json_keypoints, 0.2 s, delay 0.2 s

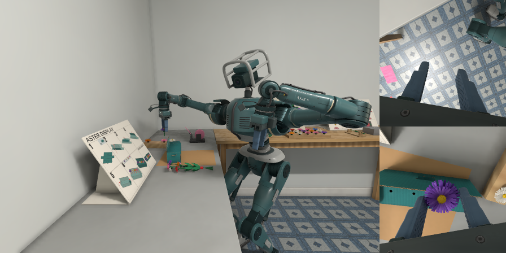R 418 -342 176, 1 -2 -100, -19 -98 2, 48. L 351 315 202, 2 -15 -99, -98 -21 1, 40. Base. Camera 950 745 416, -55 -82 -19, -83 56 -4
{"right": {"points": [416.8, -340.2, 296.4, 424.6, -309.1, 175.9, 411.4, -375.6, 177.0]}, "left": {"points": [348.4, 332.6, 321.1, 321.2, 308.4, 202.8, 380.3, 321.2, 202.1]}, "base": [0.0, 0.0, 0.000]}

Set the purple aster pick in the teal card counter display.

{"right": {"points": [430.2, -230.0, 294.0, 425.6, -199.1, 173.6, 438.4, -263.4, 174.4]}, "left": {"points": [348.6, 332.6, 321.1, 321.3, 308.3, 202.9, 380.4, 321.2, 202.0]}, "base": [0.0, 0.2, 0.000]}
